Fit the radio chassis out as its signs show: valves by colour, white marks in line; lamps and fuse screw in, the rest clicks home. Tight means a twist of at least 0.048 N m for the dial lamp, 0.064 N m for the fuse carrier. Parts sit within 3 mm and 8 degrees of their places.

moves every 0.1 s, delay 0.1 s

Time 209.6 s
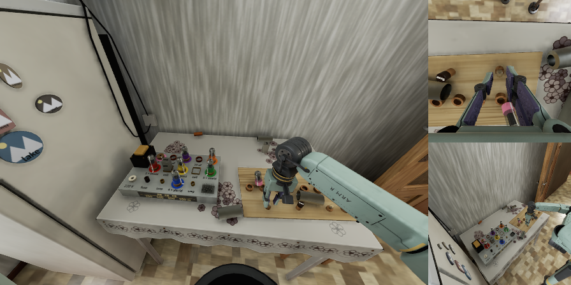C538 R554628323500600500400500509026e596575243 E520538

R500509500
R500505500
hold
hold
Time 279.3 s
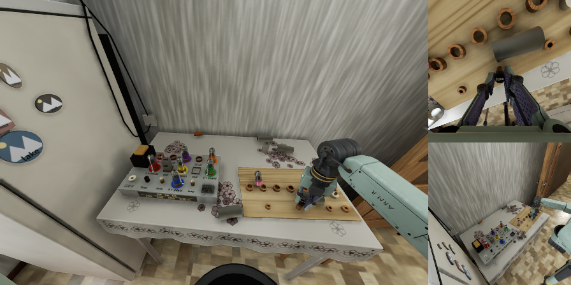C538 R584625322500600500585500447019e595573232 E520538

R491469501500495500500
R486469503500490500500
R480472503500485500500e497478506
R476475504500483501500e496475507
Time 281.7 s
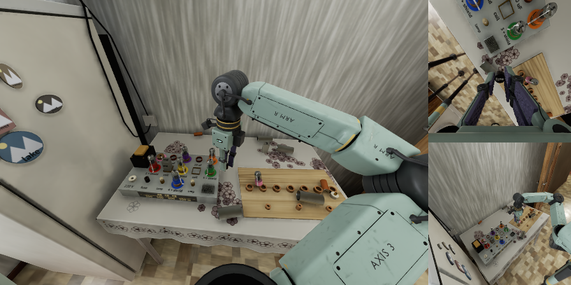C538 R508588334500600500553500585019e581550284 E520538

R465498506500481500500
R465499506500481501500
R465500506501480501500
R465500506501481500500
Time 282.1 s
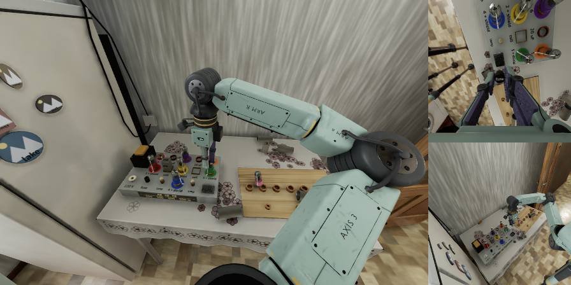C538 R495587336500600499530501595019e572549297 E520538

R466500505500481500500
R466501505500481501500
R465502505500481501500
R465503506501481500500
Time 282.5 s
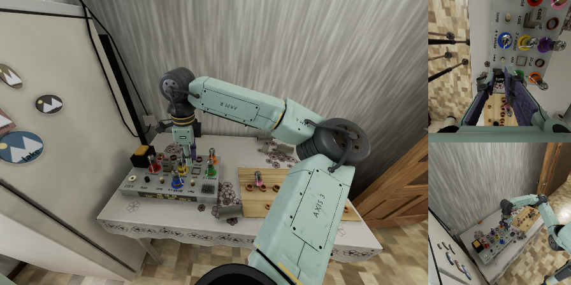C538 R480587339500600500501500600019e561549309 E520538

R466504505501481500500
R466504505500481501500
R466505506500481501500
R466506505500481500500
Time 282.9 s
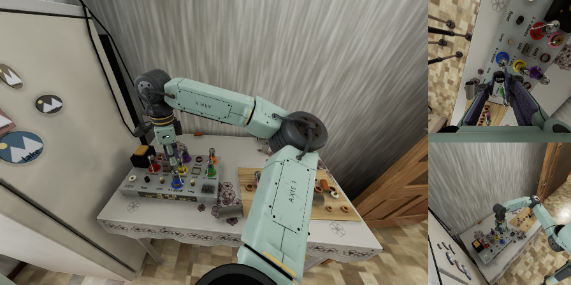C538 R462589342500600500468500595019e548550319 E520538

R466507505500481500500
R467508505501481501500
R467510506501481501500
R468512505500481500500
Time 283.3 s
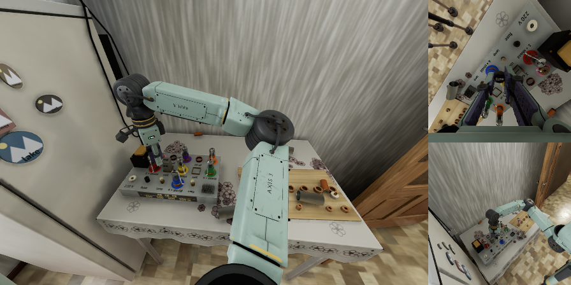C538 R447592344500600500442500581019e535553326 E520538

R469515505500481500500
R471518505501481501500
R474522504501481501500
R479525503500481500500
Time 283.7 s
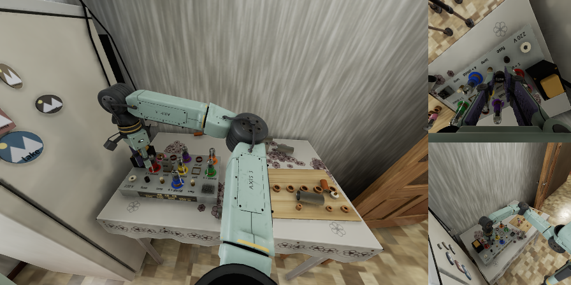C538 R434599347500600500421500562019e522557331 E520538

R486524502500483500500
R495520501500487501500
R499513500500491501500
R500506500500495500500
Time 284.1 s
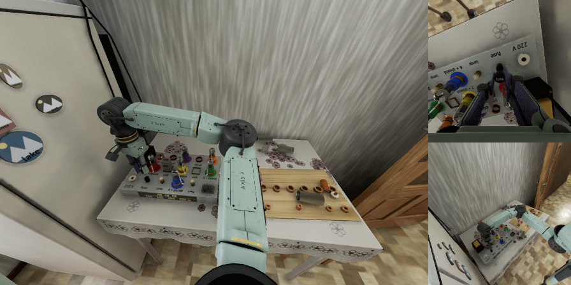C538 R429609347500600500409500542019e517563333 E520538

R500502500
hold
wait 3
R500504499
R500508499
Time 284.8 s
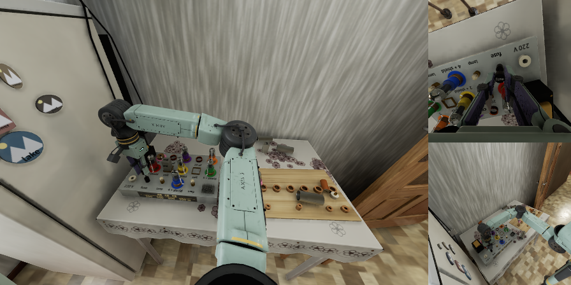C538 R429610347500600500408500539019e517564333 E520538

R500509499
R500508500
R500509500
R500509500
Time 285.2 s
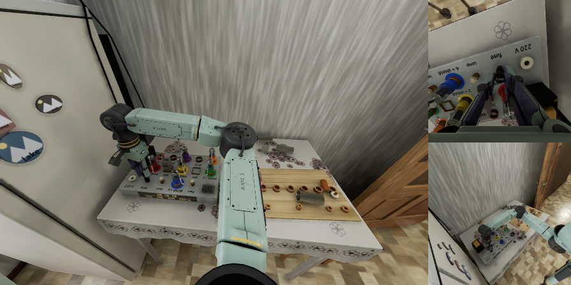C538 R429614347500600500408500539019e517566334 E520538

R500509500
R500507500
R500504500
hold
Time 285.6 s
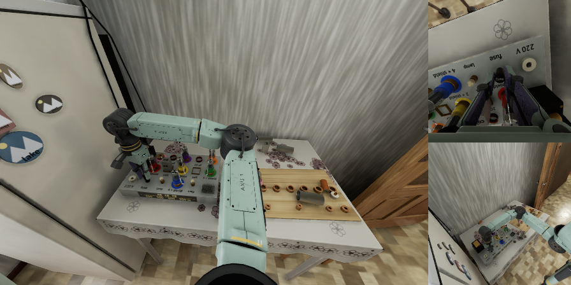C538 R429617347500600500408500539019e518568334 E520538

hold
R500503500500506500500
R500503500500514500500e501502500
R500503501500530500500
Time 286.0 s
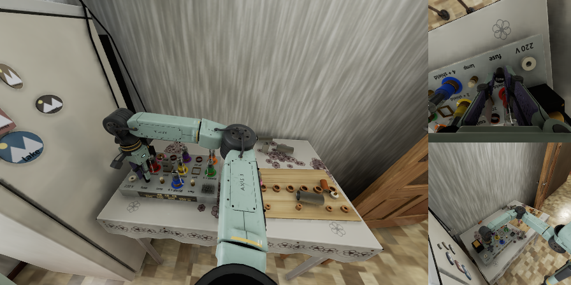C538 R429617347500600500409500542019e518568334 E520538

R501503501500544500500
R501503501500551500500
R500503501500553500500
R500503501500553500500
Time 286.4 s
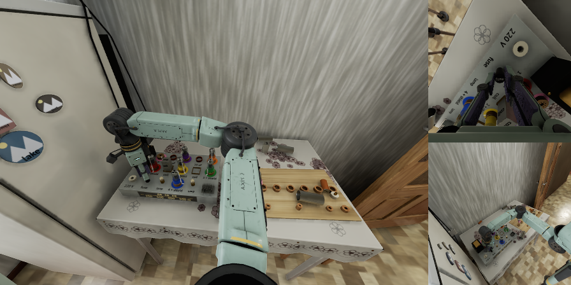C538 R429617347500600500455500589019e518565334 E520538

R501503501501552500500e501496499
R501503501501552500500
R501503501500553500500
R501503501500553500500
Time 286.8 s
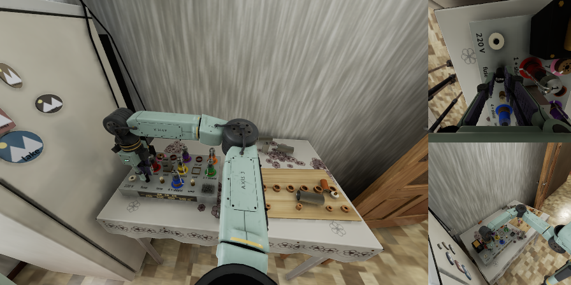C538 R429617347500600500531500595019e518563333 E520538

R501503501500552500500
R501503501500552499500
R501503501500552499500
R501503501500552500500
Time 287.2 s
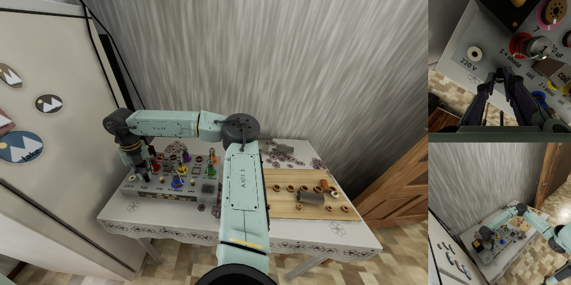C538 R429617347500600500588500547019e518558332 E520538

R501503501500553500500
R501503501500552499500
R501503500500552500500
R501503500500553500500e501503501
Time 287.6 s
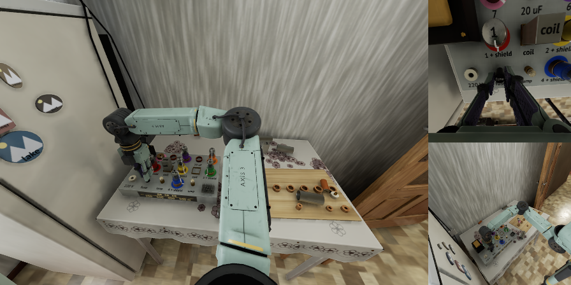C538 R429617347500600500596500471019e518553330 E520538

R501503500499552500500e501508503
R501503500499552500500
R501503500500550500500
R501503500500532499500
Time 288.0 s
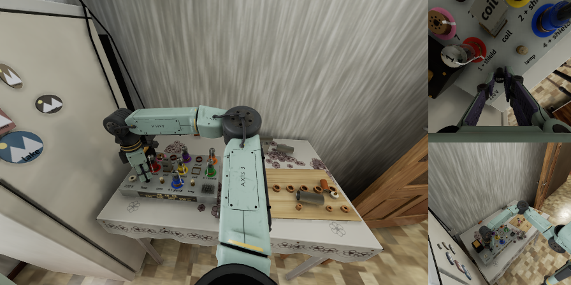C538 R429617347499600500549501413019e518552330 E520538

hold
hold
hold
R500500500500500500500
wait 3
R500500500500500500510
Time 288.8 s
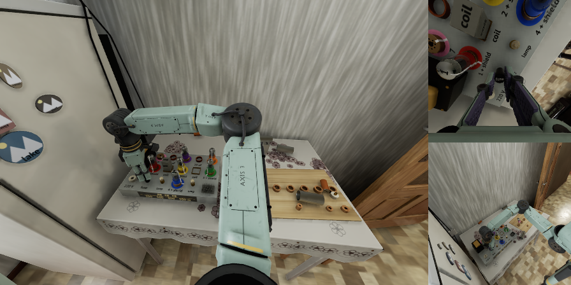C538 R429617347500600501532501405019e518550329 E520538

R500500500500500500508
hold
hold
R500501500500492500500
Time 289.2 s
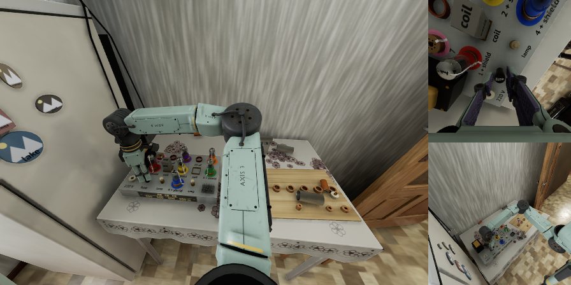C538 R429617347500600501532501405027e518550329 E520538

R501502500500470500500
R501503500500452499500
R501502500500446499500
R499500500500445500500
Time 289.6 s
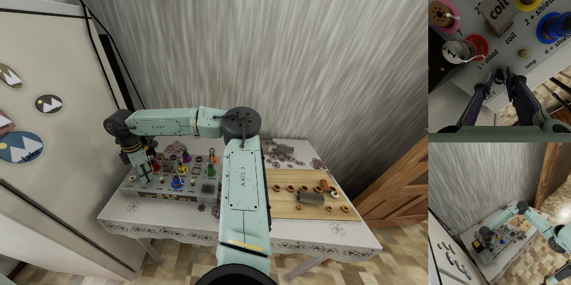C538 R429618347500600501573500432027e518552330 E520538

R500500500500445500500
R500500500500445500500
R500500500500444500500
R500500500500444500500
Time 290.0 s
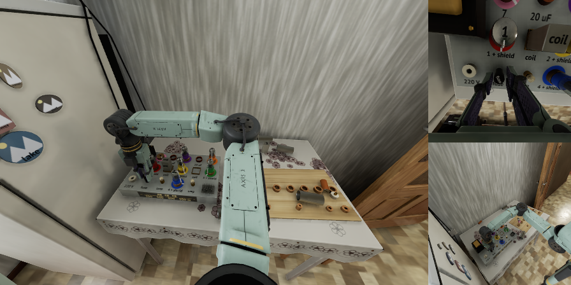C538 R429618347500600500600500508027e519558331 E520538

R500500500500444500500
R500501500500444500500e500513503
R500500500500444500500
R500500500500445500500
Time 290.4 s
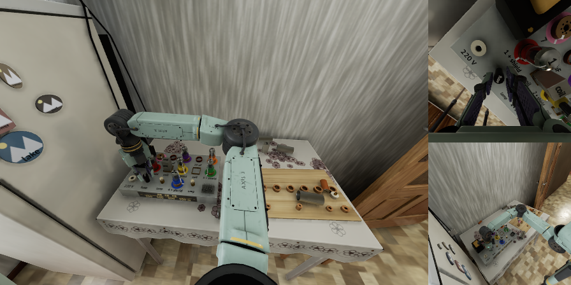C538 R429618347500600500560500580027e519563333 E520538

R500500500500445500500
R500500500500444500500
R500500500500445500500
R500501500500445500500
